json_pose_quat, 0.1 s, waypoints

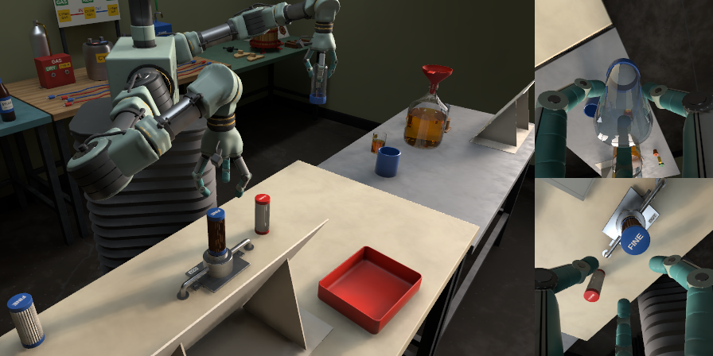R 218 -464 222, 0 1 -100, -77 64 1, 66, tips 0 -41 146, 36 21 146, -36 21 146. L 597 137 299, 0 0 -100, -73 68 0, 48, tips 0 32 146, 30 -15 146, -27 -15 146. Base. Camera 181 -1312 724, 14 86 -49, 99 -15 2
{"right": {"position": [0.218, -0.464, 0.222], "rotation": [0.005, -0.422, 0.906, 0.005], "gripper": 0.066, "thumb": [0.000, -0.041, 0.146], "index": [0.036, 0.021, 0.146], "middle": [-0.036, 0.021, 0.146]}, "left": {"position": [0.597, 0.137, 0.299], "rotation": [0.000, 0.401, -0.916, -0.001], "gripper": 0.048, "thumb": [0.000, 0.032, 0.146], "index": [0.030, -0.015, 0.146], "middle": [-0.027, -0.015, 0.146]}, "base": [0.000, 0.000, 0.000]}

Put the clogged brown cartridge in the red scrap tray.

{"right": {"position": [0.197, -0.493, 0.221], "rotation": [0.000, -0.419, 0.908, 0.000], "gripper": 0.067, "index": [0.036, 0.021, 0.147], "middle": [-0.036, 0.021, 0.147]}, "left": {"position": [0.597, 0.138, 0.300], "rotation": [0.000, 0.399, -0.917, -0.001], "gripper": 0.034, "thumb": [0.000, 0.005, 0.134], "index": [-0.003, 0.005, 0.128], "middle": [0.004, 0.006, 0.127]}}
